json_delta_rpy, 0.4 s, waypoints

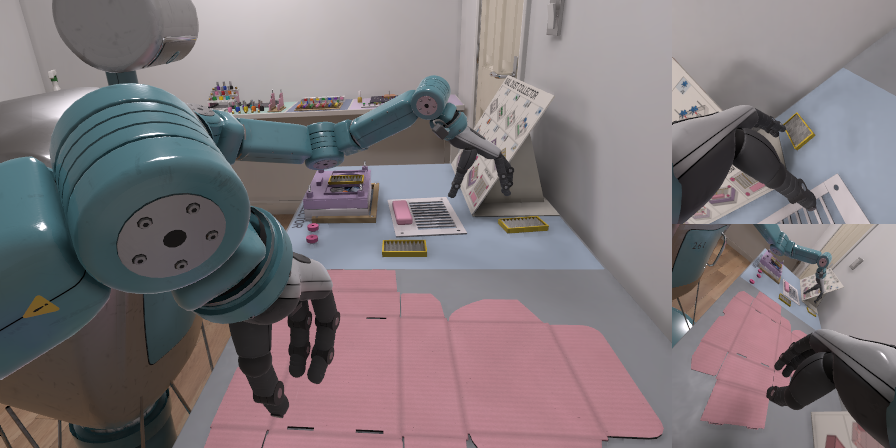R 432 -334 167, 0 0 -100, 34 94 0, 26, tips 15 26 124, 24 67 126, 6 67 125. L 689 342 85, -1 -1 -100, -99 -16 1, 96, tips 15 10 124, 23 -103 125, 6 -104 125. Base. Camera 514 -613 418, -13 91 -39, 99 11 -6

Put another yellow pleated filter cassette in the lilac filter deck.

{"right": {"position": {"x": 0.0, "y": -0.1, "z": -0.1}, "rotation": {"roll": 0.1, "pitch": 0.0, "yaw": 0.0}, "thumb": {"thumb_x": 0.0, "thumb_y": 0.1, "thumb_z": 0.0}, "index": {"index_x": 0.0, "index_y": 0.1, "index_z": 0.0}, "middle": {"middle_x": 0.0, "middle_y": 0.1, "middle_z": 0.0}}, "left": {"position": {"x": 91.9, "y": 0.1, "z": -35.1}, "rotation": {"roll": 0.3, "pitch": -0.6, "yaw": 0.1}, "thumb": {"thumb_x": -0.1, "thumb_y": -0.7, "thumb_z": -0.1}, "index": {"index_x": 0.0, "index_y": -1.2, "index_z": -0.4}, "middle": {"middle_x": 0.0, "middle_y": -0.2, "middle_z": 0.0}}}
